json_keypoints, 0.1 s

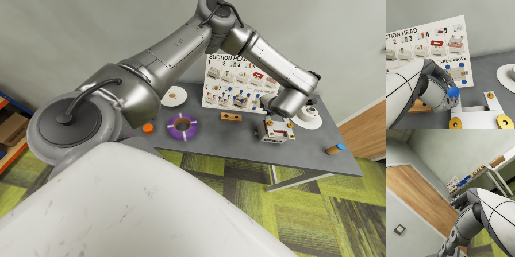R 378 -479 326, 94 30 -17, 31 -95 6, 104, tips 9 -10 133, 25 112 135, 7 113 135, -11 113 131. L 676 3 134, 30 -24 -93, -69 -72 -4, 17, tips 16 -34 134, 26 -69 135, 6 -66 135, -11 -47 60. Base. Head 38 57. Camera 110 40 620, 43 34 -83, 62 -79 0
{"right": {"points": [265.2, -514.8, 346.5, 358.5, -420.4, 321.8, 397.2, -537.6, 329.8], "thumb": [8.8, -10.0, 133.1], "index": [24.9, 112.2, 134.9], "middle": [6.5, 112.7, 135.3], "ring": [-11.4, 113.1, 131.3]}, "left": {"points": [640.3, 31.1, 245.3, 663.1, -10.8, 133.6, 688.8, 16.3, 135.0], "thumb": [15.9, -34.0, 134.0], "index": [25.8, -69.1, 135.1], "middle": [6.3, -66.3, 134.5], "ring": [-10.7, -46.8, 60.3]}, "base": [0.0, 0.0, 0.000], "head": [0.664, 0.987]}

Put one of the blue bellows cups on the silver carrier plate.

{"right": {"points": [265.4, -514.6, 346.6, 358.7, -420.3, 321.7, 397.4, -537.5, 329.9]}, "left": {"points": [640.5, 31.4, 239.9, 668.0, -5.4, 128.5, 684.2, 11.5, 129.3], "thumb": [11.9, -43.5, 131.9], "index": [24.8, -63.6, 133.5], "middle": [6.3, -63.8, 133.6], "ring": [-10.7, -46.9, 60.4]}, "base": [-0.1, 0.1, 0.000], "head": [0.662, 0.987]}
